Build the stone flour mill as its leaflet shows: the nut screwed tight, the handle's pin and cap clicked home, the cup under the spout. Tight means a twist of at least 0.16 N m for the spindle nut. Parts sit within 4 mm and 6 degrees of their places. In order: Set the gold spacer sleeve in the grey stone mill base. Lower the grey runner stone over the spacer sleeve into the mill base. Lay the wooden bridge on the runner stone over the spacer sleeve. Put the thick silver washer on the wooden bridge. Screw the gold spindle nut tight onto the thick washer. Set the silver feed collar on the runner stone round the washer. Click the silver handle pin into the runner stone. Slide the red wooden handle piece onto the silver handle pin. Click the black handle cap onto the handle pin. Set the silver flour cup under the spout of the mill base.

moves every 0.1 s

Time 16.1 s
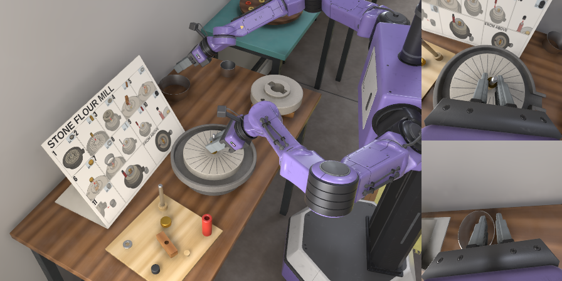C546 R471751580423564504525524594022e589692604 L502740475436572525536499593020e560674385

L500500500500500500512
hold
hold
hold
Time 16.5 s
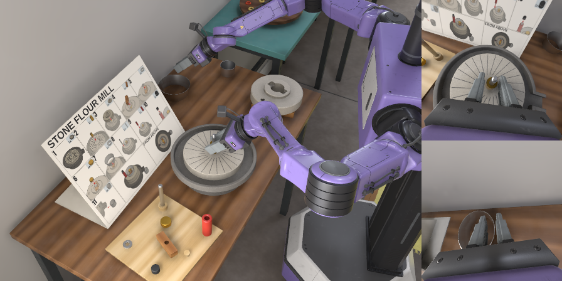C546 R471751580423564504525524594022e589692604 L501741475436572525536500593032e560674385

L500497500
L500483500
L502467502500501500500
L506457508499503499500
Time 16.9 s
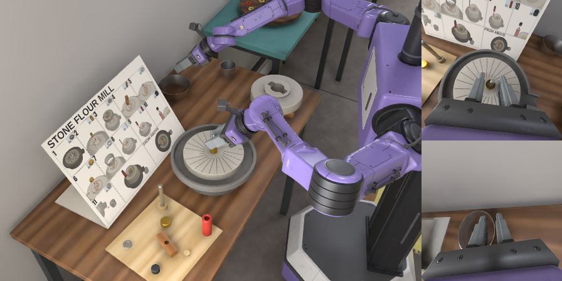C546 R471751580423564504525524594022e589692604 L502733475436572526537499593032e561672384

L513457517498506499500
L521465530498509498500
L529474541498511498540
L535486550498513497540
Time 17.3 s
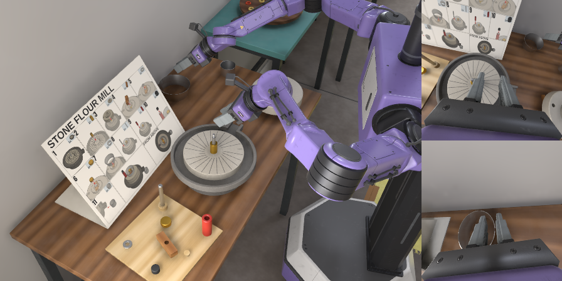C546 R471751580423564504525524594022e589692604 L510721487441574531547501588049e561665388

L538495554498513497540
L539503555498513497529
L540508555498514497500
L540512555498514497500
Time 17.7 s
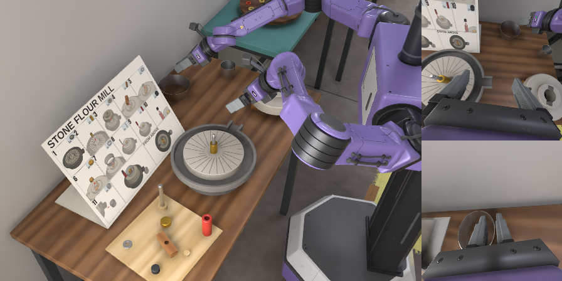C546 R471751580423564504525524594022e589692604 L524722507449578538561502579093e555659402

L539515554498514497500
L539518554498514497500
L538520553498514497500
L538521553498513497500
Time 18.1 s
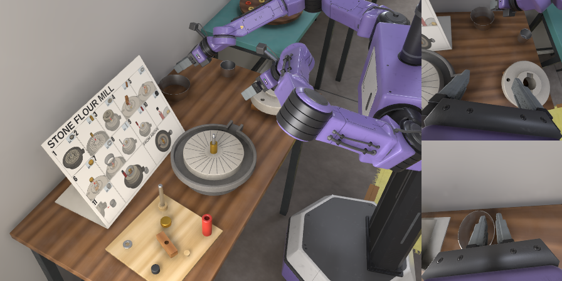C546 R471751580423564504525524594022e589692604 L539729526459581543574502567093e549659421

L538522552498513497500
L538525551499513497500
L536527549499513497500
L531527543499512498500
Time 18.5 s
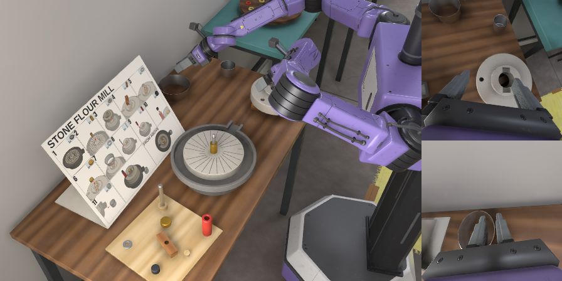C546 R471751580423564504525524594022e589692604 L551737542468583546583501556093e547664440

L525524535499509498500
L515516521
L507508509
hold
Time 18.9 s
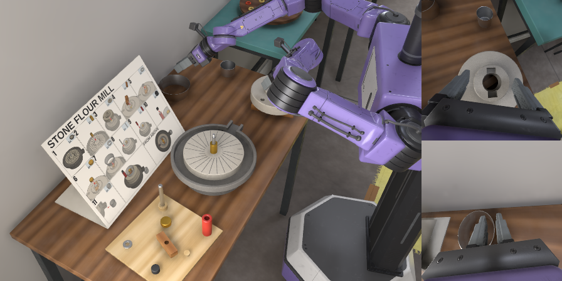C546 R471751580423564504525524594022e589692604 L558743552473584547587500549093e548668451

hold
hold
L500506503
L500513505
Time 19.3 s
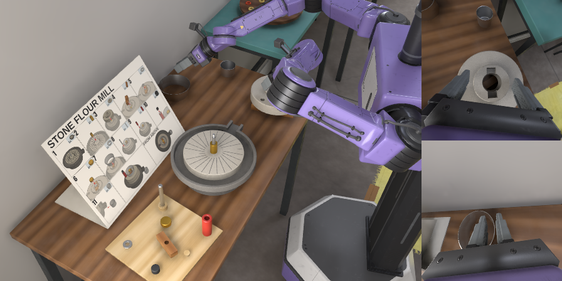C546 R471751580423564504525524594022e589692604 L558744552473584547587500549093e548669451

L500518505
L500518503500501501500
L500513500
hold
